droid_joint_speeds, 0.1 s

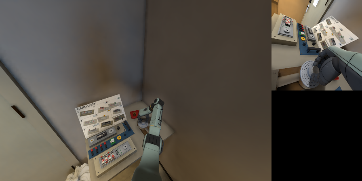R joints 23 47 54 38 -104 -90, 702 -140 970, 0 0 -100, 26 97 0, 25, tips 19 33 149, 31 78 149, 8 76 150, -13 49 78. Torso joints 710. Base. Camera 119 -9 1711, 84 -8 -54, -10 -100 0

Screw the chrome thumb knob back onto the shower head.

[0.02, -0.07, 0.15, 0.01, 0.03, 0.18, 0.92, 0.000, 0.013, -0.002, 0.000, 0.000, 0.000, 0.000, 0.000, 0.000, 0.000, 0.001, -0.013, 0.000, 0.000, 0.000, 0.00]
